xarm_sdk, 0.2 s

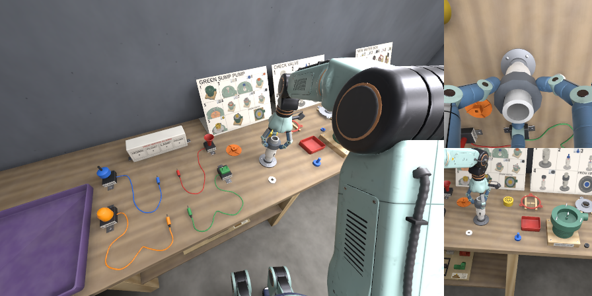R 522 -66 128, 0 0 -100, -96 29 0, 52, tips 0 -34 146, 29 17 146, -30 17 146. Camera 57 202 618, 68 -7 -73, -10 -100 0
arm.set_servo_cartesian([522.2, -66.1, 128.3, -179.9, 0.0, -107.0])
arm.set_gripper_position(312)
arm.move_thumb(0.0, -34.0, 145.6)
arm.move_index(29.2, 17.0, 145.9)
arm.move_middle(-29.8, 17.4, 146.1)

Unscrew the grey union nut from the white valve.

arm.set_servo_cartesian([522.2, -66.1, 126.8, -179.9, 0.0, -107.1])
arm.set_gripper_position(231)
arm.move_thumb(0.0, -33.0, 145.2)
arm.move_index(27.7, 16.0, 145.4)
arm.move_middle(-28.3, 16.4, 145.6)
